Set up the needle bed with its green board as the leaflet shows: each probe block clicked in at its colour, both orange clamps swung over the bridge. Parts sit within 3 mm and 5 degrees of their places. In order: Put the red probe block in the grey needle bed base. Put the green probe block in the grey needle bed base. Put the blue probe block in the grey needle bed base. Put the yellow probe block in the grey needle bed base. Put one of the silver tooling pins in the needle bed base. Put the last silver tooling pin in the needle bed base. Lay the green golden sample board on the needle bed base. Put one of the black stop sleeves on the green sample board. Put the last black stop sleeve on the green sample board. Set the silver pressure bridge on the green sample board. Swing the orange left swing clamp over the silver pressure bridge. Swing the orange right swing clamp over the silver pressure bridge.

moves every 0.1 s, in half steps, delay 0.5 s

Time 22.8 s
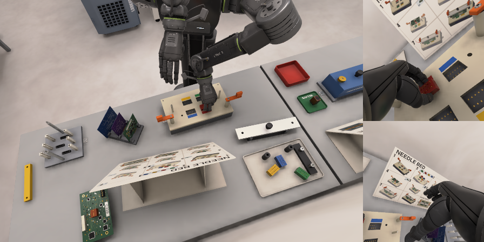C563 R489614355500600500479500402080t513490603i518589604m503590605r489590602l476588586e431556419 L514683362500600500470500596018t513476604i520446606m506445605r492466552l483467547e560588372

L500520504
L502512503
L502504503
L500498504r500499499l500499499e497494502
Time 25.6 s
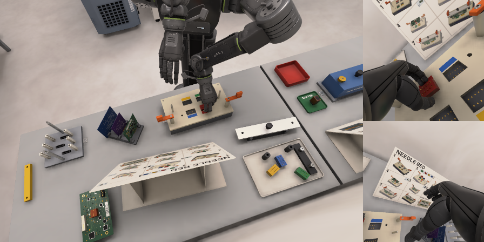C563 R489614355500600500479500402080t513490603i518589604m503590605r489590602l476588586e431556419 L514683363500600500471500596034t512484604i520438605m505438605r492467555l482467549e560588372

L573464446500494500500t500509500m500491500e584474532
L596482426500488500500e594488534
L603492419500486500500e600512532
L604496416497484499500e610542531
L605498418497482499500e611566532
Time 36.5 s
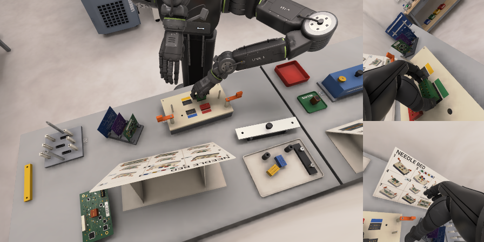C563 R489614355500600500479500402080t513490603i518589604m503590605r489590602l476588586e431556419 L509679375500600499595500530039t513487604i520436605m505435605r492464547l482465543e602611386

L498508504
L498508504
L499506503
hold
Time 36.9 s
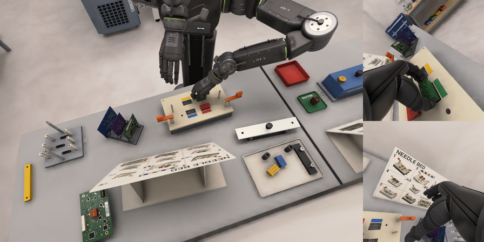C563 R489614355500600500479500402080t513490603i518589604m503590605r489590602l476588586e431556419 L509680376499600501595501530039t513487604i520436605m505435605r492464547l482465543e602611386

hold
hold
L499502503t501479496i499511498m500509498
L499508503t503468491i498516497m500514496
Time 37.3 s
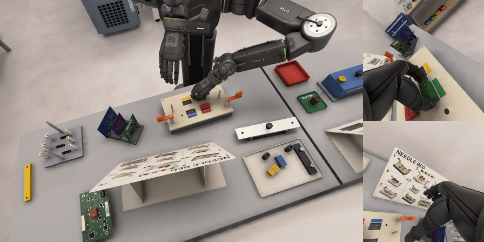C563 R489614355500600500479500402080t513490603i518589604m503590605r489590602l476588586e431556419 L509681376499600501595501530039t512487604i520436605m505436605r492464547l482465543e602612386

L499512503t503466489i498517496m500516495
L497512502t503465488i498519495m500517495
L497512502
L498516501
L498520501
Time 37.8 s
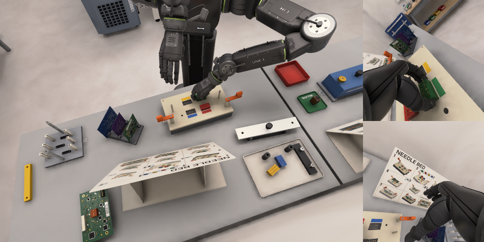C563 R489614355500600500479500402080t513490603i518589604m503590605r489590602l476588586e431556419 L509682376499600501595501530039t512487604i520436605m505436605r492464547l482465543e602612386

L498522501
Lt504465489i499517496
hold
L501512502
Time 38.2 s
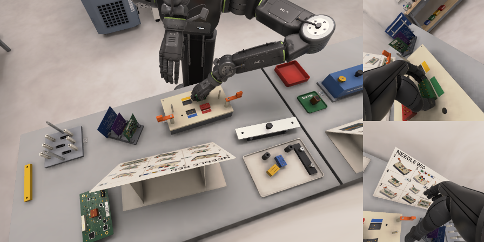C563 R489614355500600500479500402080t513490603i518589604m503590605r489590602l476588586e431556419 L509683376499600501595501530038t512487604i519437605m506436605r492464547l482465543e602613385

L501502502
L501496502
L499492503
hold
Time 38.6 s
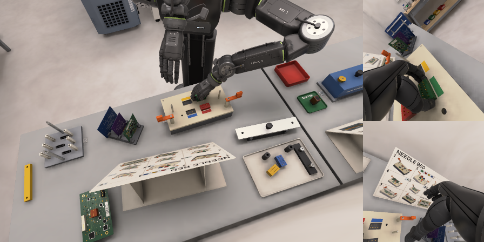C563 R489614355500600500479500402080t513490603i518589604m503590605r489590602l476588586e431556419 L509684376499600501595501530038t512487604i519437605m506437605r492464547l482465543e601613385

hold
Li498518496m499517494
hold
hold
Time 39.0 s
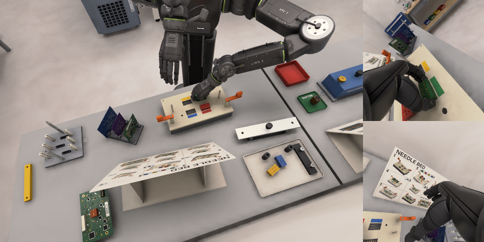C563 R489615355500600500479500402080t513490603i518589604m503590605r489590602l476588586e431556419 L509683376499600501595501530038t513487604i520437605m506437605r492464547l482465543e602613385

Lt501481497i499509499m499509498
Lt500499500i501500500m501500500
Lt500501500i500499500m500499500
Lt500501500i500498500m500498500
Lt500501500i500498500m500498500
Lt500502500i500497500m500497500
Lt500507500i500493500m500493500r500500502l500500501
Lt500505500i500495500m500495500r500501503l500502505
Lt500503500r500502504l500501504
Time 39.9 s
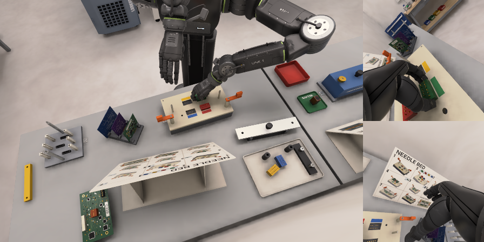C563 R489614355500600500479500402080t513490603i518589604m503590605r489590602l476588586e431556419 L509683376499600501595501530042t512489604i520435606m506435606r492464547l482465543e602613386

Lt500499500r500501505l500501502
Ll501501502
Lr500500503l501501502
hold
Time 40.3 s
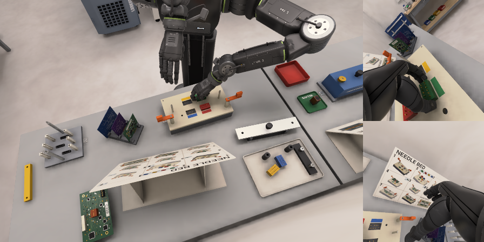C563 R489614355500600500479500402080t513490603i518589604m503590605r489590602l476588586e431556419 L509683376499600501595501530048t512492604i520432606m506431606r492464548l482465543e602613386

Lr500500502l500500502
hold
hold
L500474500t500505500i500494500m500494500e501478502
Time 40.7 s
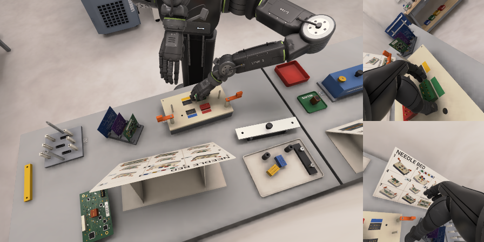C563 R489614355500600500479500402080t513490603i518589604m503590605r489590602l476588586e431556419 L509683376499600501595501530053t512494604i520428606m506428606r492466553l482467547e602613386

L503446498t500506500i500493500m500493500e507460508
L514418487500494500500
L527404475500486500500
L546416459500474500500
L561438446500464500500
L569466436500458500500
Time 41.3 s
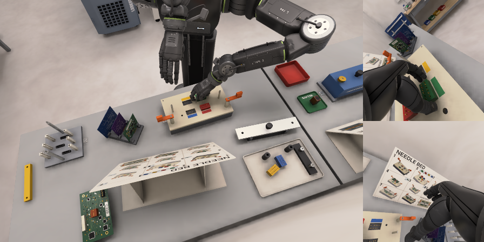C563 R489614355500600500479500402080t513490603i518589604m503590605r489590602l476588586e431556419 L509682376499600501595501530054t512494605i520427606m506427606r492466556l482467550e602612386

L574484432499456498500
L575494431501456497500
L574496429501456497500
L574498429499456498500
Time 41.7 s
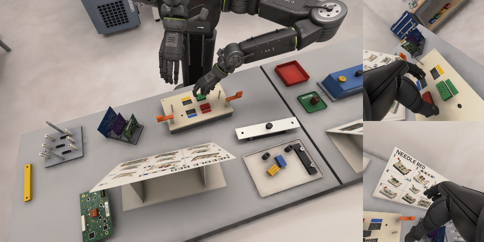C563 R489614355500600500478500402080t513490603i518589604m503590605r489590602l476588586e431555419 L514667371498600501593501538065t512499605i520422606m506421606r492466556l482467550e608604392

L575500431499454498500
L575500431499454498500
L575500431499454498500
L574498429499456498500
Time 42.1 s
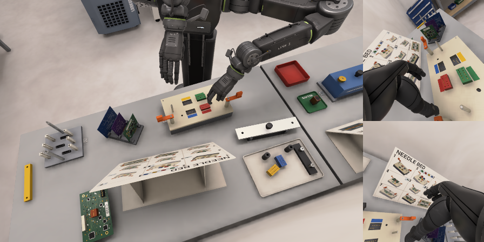C563 R489614355500600500479500402080t513490603i518589604m503590605r489590602l476588586e431555419 L527662359498600501580501560066t512500604i520422606m506421606r492466556l482467550e615606400

L575498431499456498500e497496499
L575498431499456498500e498494497
L575498431498454497500e495496491
L575498431498454497500e492496486
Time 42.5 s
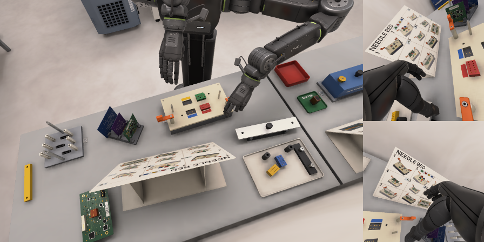C563 R489614355500600500479500402080t513490603i518589604m503590605r489590602l476588586e431555419 L541662346498600501560500580066t512500604i520422606m506421606r492466556l482467550e618608405

L575500431498454497500e485490479
L574500429499456498500e483490475
L574500429499456498500
L574504429499456498500
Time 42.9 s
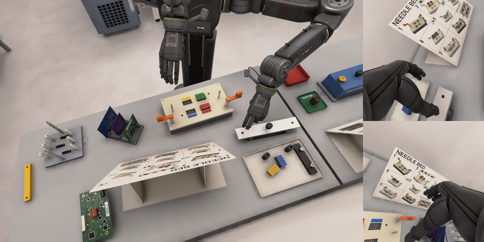C563 R489615355500600500479500402080t513490603i518589604m503590605r489590602l476588586e430556419 L554662333498600501536500593066t512500604i520422606m506421606r492466556l482467550e618608406

L574514432498454497500
L568536437498456497500
L558558445498458497500
L543576459498468497500
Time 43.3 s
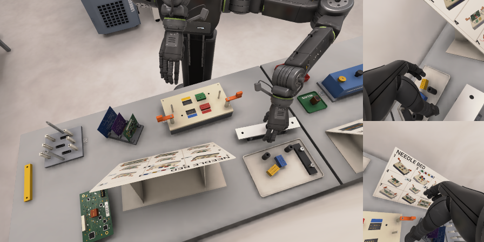C563 R489615355500600500479500402080t513490603i518589604m503590605r489590602l476588586e430556419 L568662320499600501509500600066t512500604i520422606m506421606r492466556l482467550e617607403

L527582475498478497500e469524463
L512572488e476518475
L503554498497496499500
L498530501
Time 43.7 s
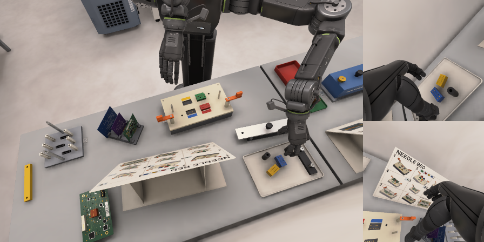C563 R489614355500600500479500402080t513490603i518589604m503590605r489590602l476588586e430556419 L581665308499600501482499598066t512500604i520422606m506421606r492466556l482467550e612606397

hold
hold
L499498503
hold
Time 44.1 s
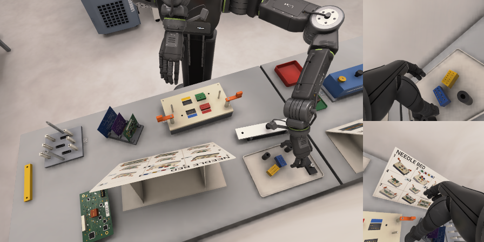C563 R489615355500600500479500402080t513490603i518589604m503590605r489590602l476588586e430556419 L588679302500600501467499594066t512500604i520422606m506421606r492466556l482467550e607610391

hold
hold
hold
L498496504
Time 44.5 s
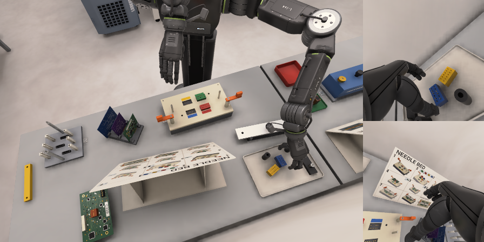C563 R489614355500600500479500402080t513490603i518589604m503590605r489590602l476588586e430556420 L588683302500600500466500594066t512500604i520422606m506421606r492466556l482467550e607611390

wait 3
L499516503t500495500i500504500m500505500
L498532501500502500500
L498546501i500504500
L497546502499502498500t500495500i500504500m500505500
L498538504t500495500i500504500m500505500
L498526504i500504500m500505500
L499512503t500496500i500504500m500505500
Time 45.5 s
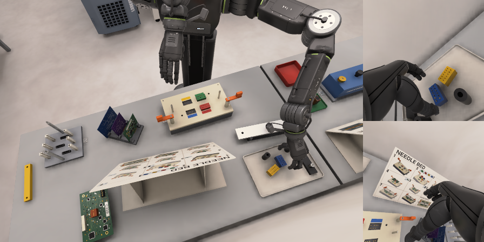C563 R489614355500600500479500402080t513490603i518589604m503590605r489590602l476588586e430556420 L588684302500600500466500594062t512498605i520423606m506424606r492466556l482467550e607611390

Lt500496500i500504500m500505500
Lt500496500i500504500m500505500
Lt500496500i500505500m500506500
Lt500501500i500505500m500501500
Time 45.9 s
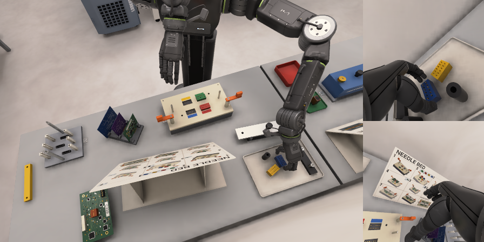C563 R489614355500600500479500402080t513490603i518589604m503590605r489590602l476588586e430556420 L588692302500600500467500595050t512492605i520428606m506430606r492466556l482467550e605615388

Li500505500
Lt500496500i500501500m500503499
Lt501488499i500503499m499506498r500500498l500500499
Lt502481497i499506498m499509497l501500498
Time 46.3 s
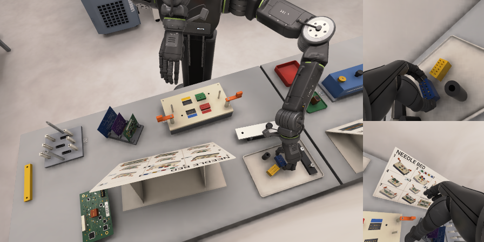C563 R489614355500600500479500402080t513490603i518589604m503590605r489590602l476588586e430556420 L588693301500600500467501595043t512489605i520433606m506434606r492466556l482467550e604616388

L499496503t501481497i499507499r500500497
L499486503i499508499m500510498l501499498
L498472504r500500498l501500498
L494452506r500500498l500500498
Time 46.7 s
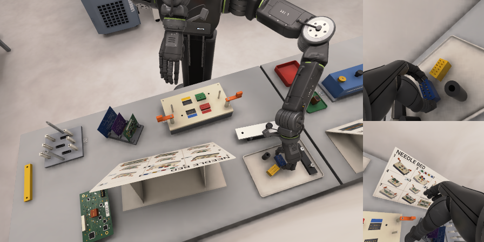C563 R489614355500600500479500402080t513490603i518589604m503590605r489590602l476588586e430556420 L588693301500600500467501595042t512490605i520436606m506436606r492466556l482467550e604616388

L487434510500502500500r500500498l500500498e512472512
L470420520500512500500e517468518
L451416531500522500500r500500498l500500498e521466525
L435434543502534499500
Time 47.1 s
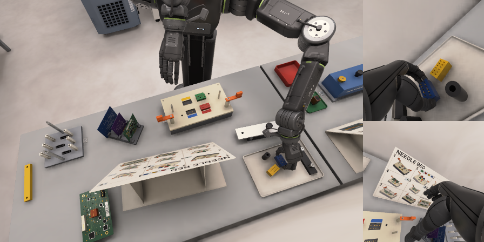C563 R489614355500600500479500402080t513490603i518589604m503590605r489590602l476588586e430556420 L588692301500600500467501595039t513488605i519436605m505436605r492466553l483467548e605615388

L424456549502540499500
L417476553501544502500r500499498l500499499
L416490554501546502500
L414498555501548502500
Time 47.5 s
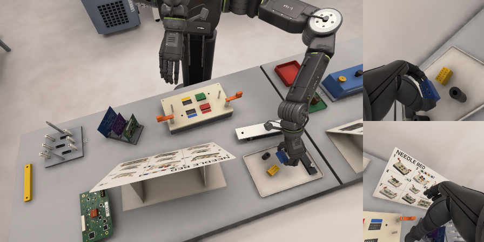C563 R489614355500600500478500402080t513490603i518589604m503590605r489590602l476588586e430556419 L585681303500600499471501596039t513488605i520436605m505436606r492466551l482467545e607611390

L414500555500548500500e501496502
L412500556500546500500e495492496
L412498556500546500500t500482497r499499499l500499499
L412498556503546501500
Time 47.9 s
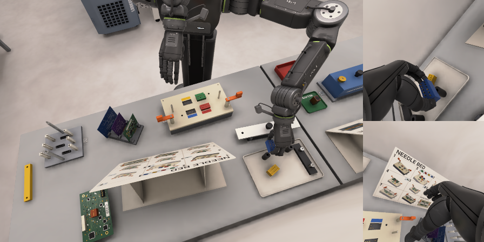C563 R489614355500600500479500402080t513490603i518589604m503590605r489590602l476588586e430556419 L571673312500600499495501600039t513488605i520436605m505436606r492466549l482467544e611608395

L414498555503546501500
L414500555501548502500
L412500556500548500500
L412500556500548500500
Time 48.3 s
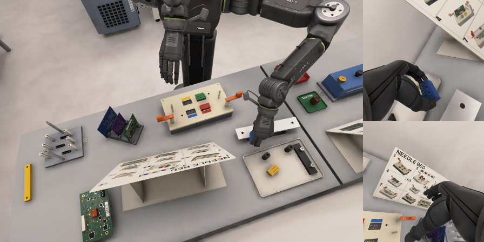C563 R489615355500600500479500402080t513490603i518589604m503590605r489590602l476588586e430556419 L556673321501600499524501597039t513488605i520436605m505436606r492465548l482466543e612608396

L412500556500546500500e471488470
L414500555501546502500
L415500556501546502500
L415500556501546502500
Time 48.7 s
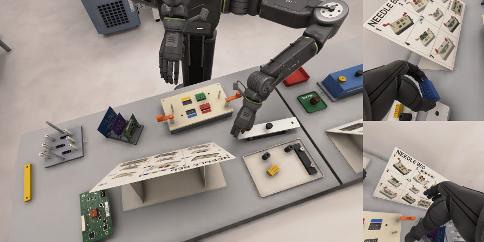C563 R489614355500600500479500402080t513490603i518589604m503590605r489590602l476588586e430556419 L541673330500600499550500586039t512488605i520436605m505436606r491464547l482465543e610607394

L414500555500546500500
L412498556500546500500e446486459
L412500556500544500500
L414506555500536500500
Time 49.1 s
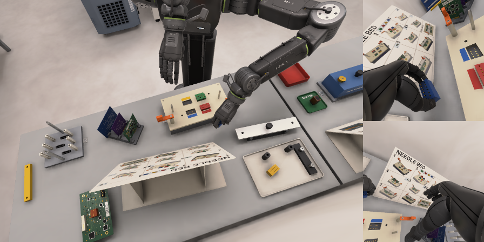C563 R489614355500600500478500402080t513490603i518589604m503590605r489590602l476588586e431556419 L526673340500600499573500569039t512488605i520436605m505436606r491464547l482465543e606605390

L421514551501526502500
L445524537501514502500
L473530521
L492524509500502500500
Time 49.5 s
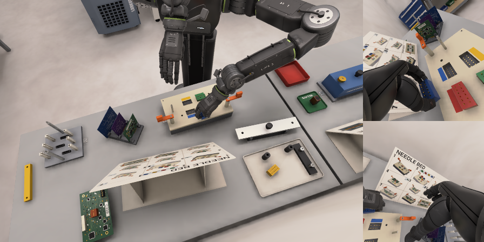C563 R489614355500600500478500402080t513490603i518589604m503590605r489590602l476588586e431556419 L510673349500600499589500545039t512488605i520436605m505436606r491464547l482465543e599604383

hold
hold
hold
L497500502
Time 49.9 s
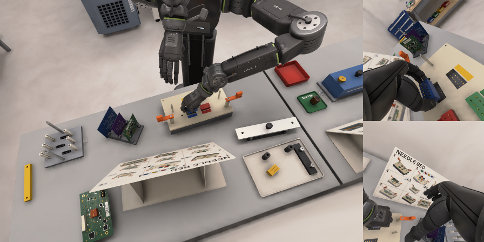C563 R489614355500600500479500402080t513490603i518589604m503590605r489590602l476588586e431556419 L498677357500600499595500531039t512488605i520436605m505436606r491464547l482465543e589604377

L497500502498502501500
L498502504
L498504504
L499506503
L499506503
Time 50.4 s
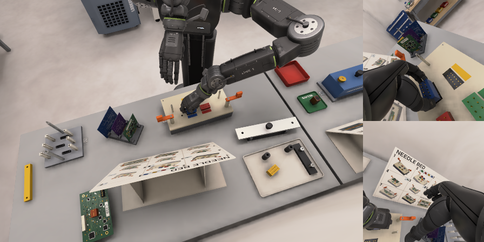C563 R489614355500600500479500402080t513490603i518589604m503590605r489590602l476588586e431556419 L498679357500600499595500531039t512488605i520436605m505436606r491464547l482465543e588606376

L499508503
L499508503
hold
L499502503
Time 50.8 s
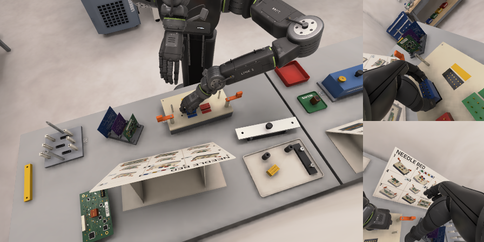C563 R489614355500600500479500402080t513490603i518589604m503590605r489590602l476588586e431556419 L497680357500600499595501530039t512488605i520436605m505436606r491464547l482465543e587607376

hold
hold
hold
L498504504t503473493i499512497m499514495
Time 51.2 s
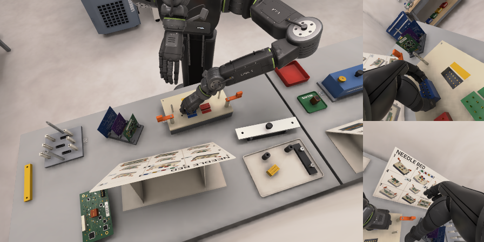C563 R489614355500600500479500402080t513490603i518589604m503590605r489590602l476588586e431556419 L497681357500600499595501530039t512488605i520436605m505436606r491464547l482465543e587608376

L498508504t504466489i499516496m499518493
L499512503t504465489
L498512501t503464488i499517496m500518493
L498512501m500518494e494504497
L498516501e491502496
L499520503
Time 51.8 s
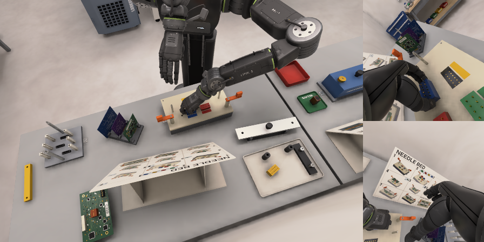C563 R489614355500600500479500402080t513490603i518589604m503590605r489590602l476588586e431556419 L497682357500600499595501530039t512488605i520436605m505436606r491464547l482465543e587608376

L498522501
L498522501
L499520503
L499512503
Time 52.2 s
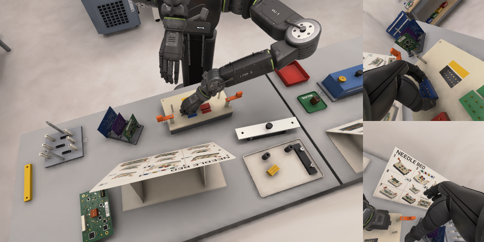C563 R489614355500600500479500402080t513490603i518589604m503590605r489590602l476588586e431556419 L497683357499600498595501530038t512487604i520437605m506437605r491464547l482465543e587609375

L499502503
L499496503
L499494503
L499494503
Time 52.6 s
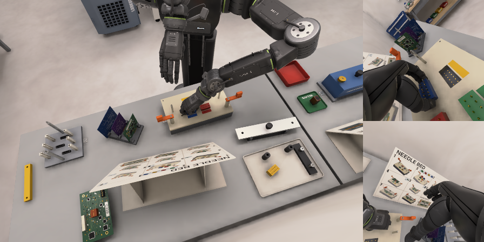C563 R489614355500600500479500402080t513490603i518589604m503590605r489590602l476588586e431556419 L497684357499600498595501530038t512488604i520438605m506438605r491464547l482465543e586609375

hold
hold
hold
Lt501481497i499509499m499510498
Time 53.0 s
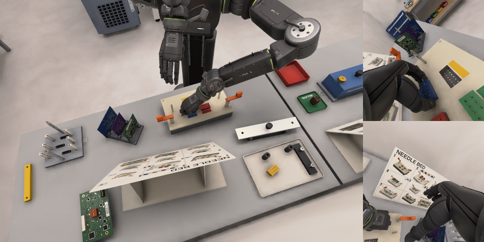C563 R489615355500600500479500402080t513490603i518589604m503590605r489590602l476588586e431557419 L497683357500600499595501530038t512488604i520437605m506437605r491464547l482465543e586608375

Lt500501500i500501500m500501500
Li500499500m500499500
Lt500501500i500498500m500498500
Lt500501500i500498500
Lt500502500i500497500m500497500
Lt500506500i500492500m500493500r500500502l500501503
Lt500504500i500494500r500501503
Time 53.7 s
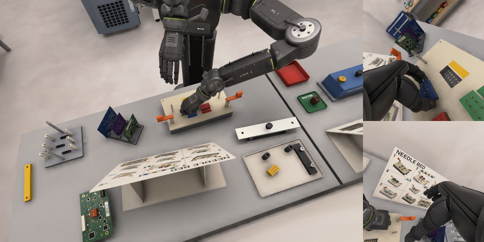C563 R489614355500600500479500402080t513490603i518589604m503590605r489590602l476588586e431556420 L497683357500600499595501530041t512490605i520436605m506436606r491464547l482465543e587608376

Lt500502500r500501506l500502505
Ll500500503
Lt500499500l500500503
Lr500500502l501500501
Ll501500501
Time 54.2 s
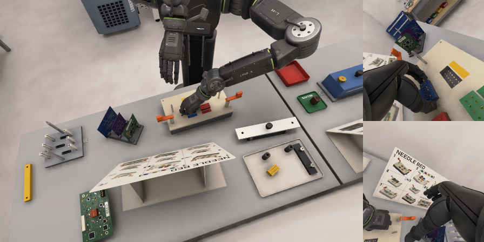C563 R489614355500600500479500402080t513490603i518589604m503590605r489590602l476588586e431556420 L497683357500600498595501530048t512492605i520432605m506432606r491464547l482465543e587608376

Ll501500501
Lr500500501
Ll500500501
hold
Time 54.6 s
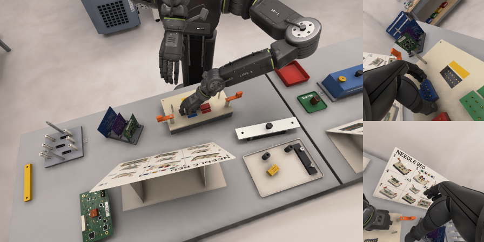C563 R489614355500600500479500402080t513490603i518589604m503590605r489590602l476588586e431556419 L497683357500600498595501530054t512494604i520428605m506428606r491465554l482467548e587608376

L499494503t500497500i499503500m500503500r500501501l500501501
L501472502t501495500i499502500m500503499
L507446496500498500500t501484499i499507500m499508499r500500499l501500499
L526428480500490500500t500498500i500501500m500502500r501500500l501500500
L546426464500478500500
L562446455500466500500m500497500r500500501l500500501e547474533
L566472450500460500500
L566490450500456500500m500499500
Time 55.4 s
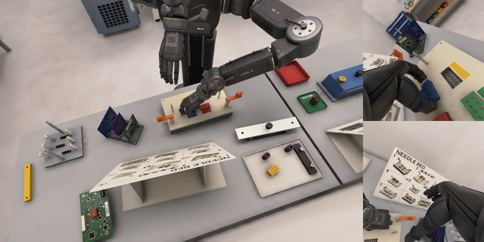C563 R489614355500600500479500402080t513490603i518589604m503590605r489590602l476588586e431556420 L497680357500600498595501530048t513491605i520430605m506431605r491466556l482467550e587607376

L563498449500454500500
L563498449500452500500
L563498449499452498500
L566498450499454498500
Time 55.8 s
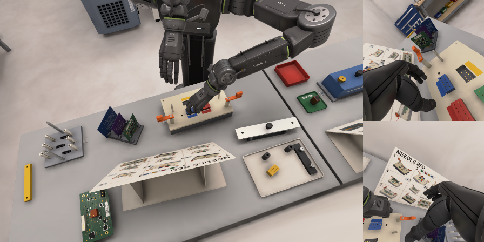C563 R489614355500600500479500402080t513490603i518589604m503590605r489590602l476588586e431556419 L506669351499600499590501543045t512489605i520431605m505432605r492466556l482467550e594601381

L564498451500454500500e518500515
L563498449500454500500
L563498449500452500500
L563498449499452498500
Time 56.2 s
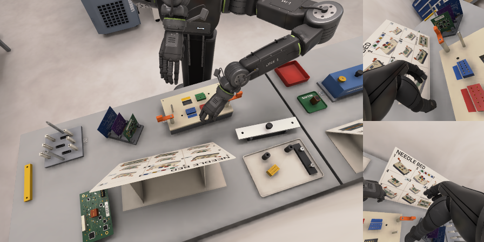C563 R489614355500600500479500402080t513490603i518589604m503590605r489590602l476588586e431556419 L518668341499600499574501567046t512490605i520431605m505431605r492466556l482467550e600602385

L564498451499454498500
L566498450499454498500
L564498451500454500500
L563498449500454500500
